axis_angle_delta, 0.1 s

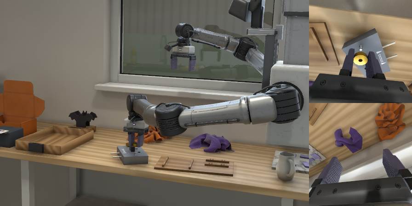R 528 -346 389, 1 0 -100, 93 -36 1, 94. L 628 -1 89, 0 0 -100, 100 -7 0, 29. Base. Camera -8 1671 577, 31 -93 -17, -95 -32 3

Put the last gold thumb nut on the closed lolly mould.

right position: 0.0 0.0 0.0
left position: 0.0 0.0 -0.1; gripper: 0.0
base: 0.0 0.0 0.0
